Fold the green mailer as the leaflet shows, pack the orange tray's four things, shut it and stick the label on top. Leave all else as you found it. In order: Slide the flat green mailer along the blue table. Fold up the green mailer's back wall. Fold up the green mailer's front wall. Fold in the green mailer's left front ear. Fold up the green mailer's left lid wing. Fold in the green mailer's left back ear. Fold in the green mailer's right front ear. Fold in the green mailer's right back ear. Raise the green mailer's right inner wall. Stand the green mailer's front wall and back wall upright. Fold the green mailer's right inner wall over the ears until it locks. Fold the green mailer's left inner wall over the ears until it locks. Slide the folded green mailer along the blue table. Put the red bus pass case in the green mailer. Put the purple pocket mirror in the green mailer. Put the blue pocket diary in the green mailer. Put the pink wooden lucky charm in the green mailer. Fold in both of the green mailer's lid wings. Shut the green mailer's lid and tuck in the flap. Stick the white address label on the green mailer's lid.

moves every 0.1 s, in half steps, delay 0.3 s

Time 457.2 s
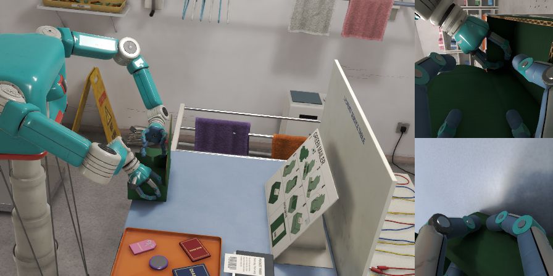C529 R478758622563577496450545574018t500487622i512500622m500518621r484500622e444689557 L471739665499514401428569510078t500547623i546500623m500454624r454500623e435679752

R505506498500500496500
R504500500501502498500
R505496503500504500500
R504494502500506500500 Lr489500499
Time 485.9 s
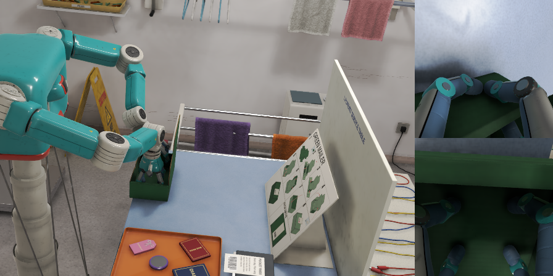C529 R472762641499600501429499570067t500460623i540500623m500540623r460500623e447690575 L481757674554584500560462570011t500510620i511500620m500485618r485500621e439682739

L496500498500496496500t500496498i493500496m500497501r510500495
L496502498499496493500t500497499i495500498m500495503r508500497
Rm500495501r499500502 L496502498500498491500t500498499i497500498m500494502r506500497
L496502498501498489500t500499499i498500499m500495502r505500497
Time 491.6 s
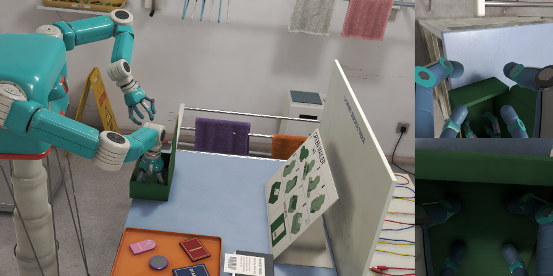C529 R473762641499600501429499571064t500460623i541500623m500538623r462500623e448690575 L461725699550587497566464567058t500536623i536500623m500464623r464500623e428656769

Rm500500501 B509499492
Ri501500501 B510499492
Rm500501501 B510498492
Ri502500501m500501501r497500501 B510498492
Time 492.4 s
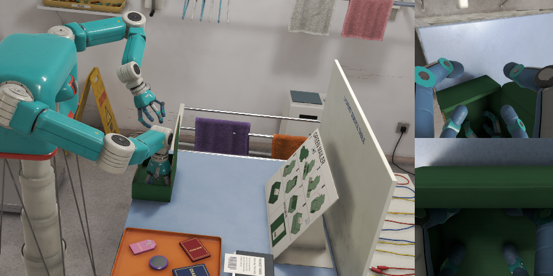C529 R480762636500600501433499574065t500461623i537500623m500539623r460500623e452690571 L471725694550587494569464563058t500536623i536500623m500464623r464500623e442656766

Ri505500501 B510496495
B510495495
Ri505500501 B509495495
B508495496
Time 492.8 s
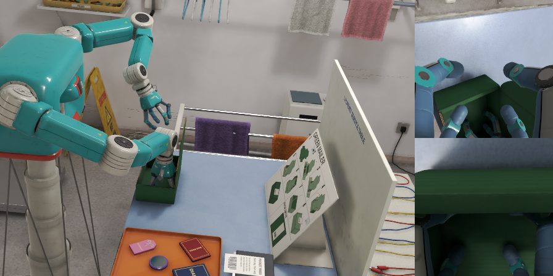C529 R484762634500600501435499576066t500460623i538500623m500540623r460500623e455690569 L477725692549587493571465561058t500536623i536500623m500464623r464500623e450656764

B508495495
Ri504500502r498500501 B507494495
B505494496
B504494496
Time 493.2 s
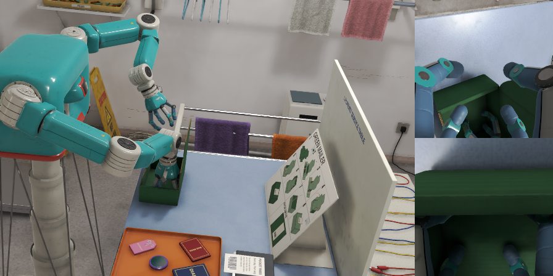C529 R487762632500600501436499577066t500460623i539500623m500540623r460500623e457690568 L482725690549587492572464560058t500536623i536500623m500464623r464500623e455656763

B504494496
B503494496
Ri504500501
Rm500498500
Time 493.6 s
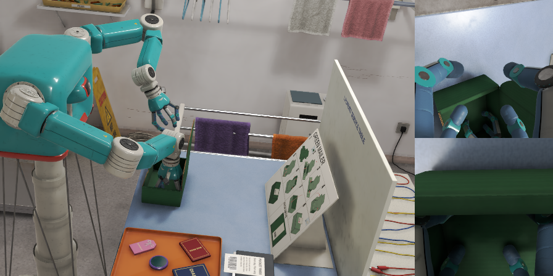C529 R489762631500600501437499578066t500460623i540500623m500540623r460500624e458690568 L484725689549587492572464559058t500536623i536500623m500464623r464500623e458656763

hold
hold
R505500498500500500500r498500500 B500500500
R510498498
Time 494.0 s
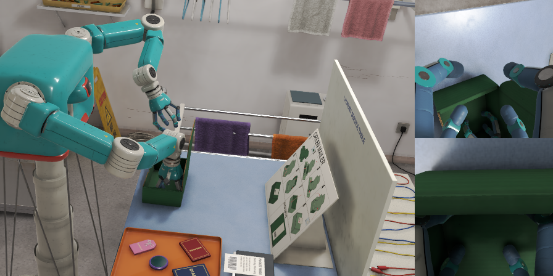C529 R490762631500600501437499578066t500460623i540500623m500540623r460500623e459690567 L485725689549587492572464559058t500536623i536500623m500464623r464500623e459656762

R512496499m500499500
R507492499m500501500
R500482504
R494468508t500496500i503500499m500505499r496500499
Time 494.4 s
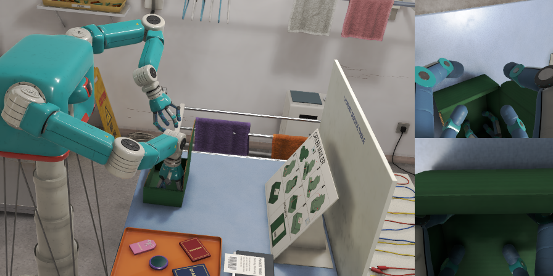C529 R491761631500600501437499578065t500460623i541500624m500539623r460500624e459689568 L486725689549587492572465559058t500536623i536500623m500464623r464500623e459656762

R482454513i501500499m500505500r497500500
R472444515t500495500i501500499m500505500r497500500
R467434508500498500500t500489500i509500500m500511500r490500500
R471428492500494500500t500485500i514500500m500515500r485500500
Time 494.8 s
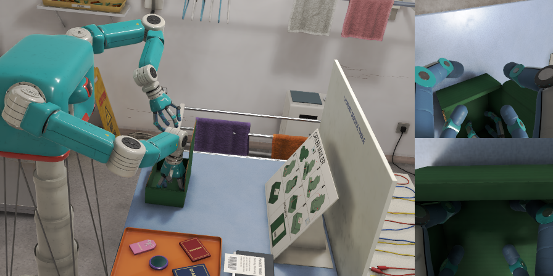C529 R491757632500600501437499578069t500459623i544500624m500541623r457500623e460687568 L486725689549587492572465559058t500536623i536500623m500464623r464500623e459656763

R475442456500488500500t500487500i513500500
R478458419500482500500
R483478388499478502500
R488492373499474502500
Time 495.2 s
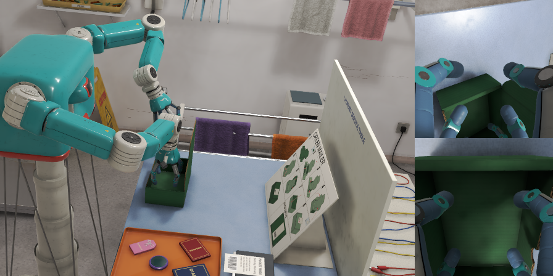C529 R485744631500600501435499576093t500446623i553500624m500553623r447500624e460680561 L486725689549587492572465559058t500536623i536500623m500464623r464500623e459656763

R502500373499472502500e453476402
R519502378500472500500
R545508388500474500500
R569512396497474501500
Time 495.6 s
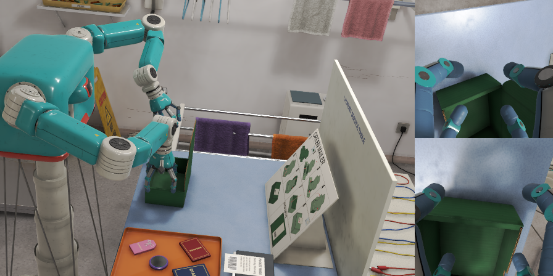C529 R482740607500600501423499563103t500442623i558500623m500558623r441500623e452675539 L486725689549587492572465559058t500536623i536500623m500464623r464500623e459656763

R581516402497472501500
R581520402500472500500
R576522404500472500500
R569522407498474499500
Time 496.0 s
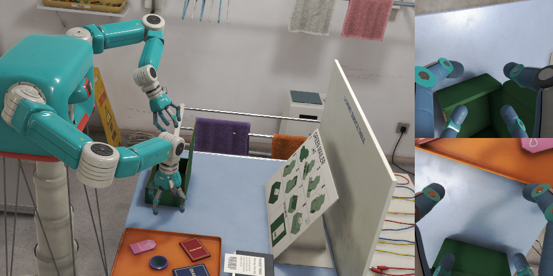C529 R494742584499600500412499547103t500442623i558500623m500558623r441500623e447674531 L485725689549587492572465559058t500536623i536500623m500464623r464500623e459656763

R550516431498480499500
R533510456498488499500
R515504479499494497500
hold
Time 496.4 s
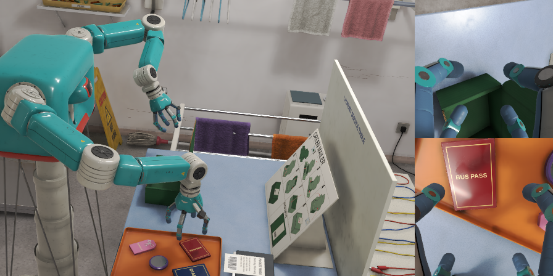C529 R510748564499600500404499529103t500442623i558500623m500558623r441500623e448676533 L486725689549587492572465559058t500536623i536500623m500464623r464500623e459656763

hold
hold
hold
hold
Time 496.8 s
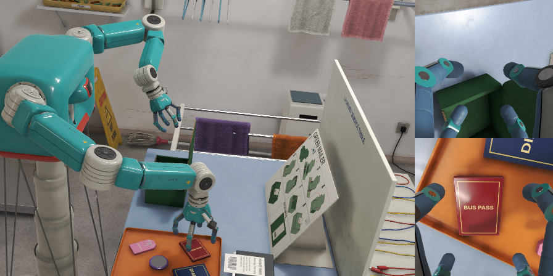C529 R513749560500600500403500526103t500442623i558500623m500558623r441500623e448677534 L486725689549587492572465559058t500536623i536500623m500464623r464500623e459656762

R497496501
hold
hold
hold
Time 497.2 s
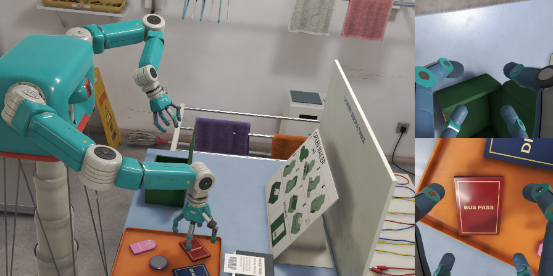C529 R513749560500600500403500526103t500442623i558500623m500558623r441500623e448677534 L486725689549587492572465559058t500536623i536500623m500464623r464500623e459656762

R498510499
R500526500
R500542500
R503546499
